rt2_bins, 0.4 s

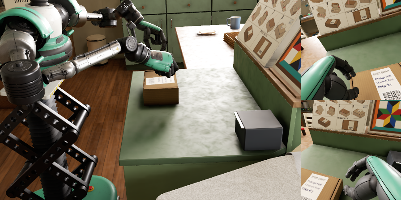R 506 -129 154, 7 59 -81, 99 2 10, 16, tips 15 31 124, 24 62 125, 6 63 125, -10 41 66, -22 39 59. L 469 108 164, 12 -35 -93, -97 -23 -4, 25, tips 15 -27 124, 24 -67 125, 6 -67 125, -10 -40 66, -22 -39 59. Base. Camera 536 -1267 567, -7 91 -42, 100 5 -5

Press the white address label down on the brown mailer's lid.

0 127 101 141 108 118 138 180 128 124 128 128 132 128 128 132 128 128 128 128 129 128 129 129 178 137 136 116 102 162 128 132 128 128 124 128 128 124 128 128 128 128 128 128 128 128 128 128
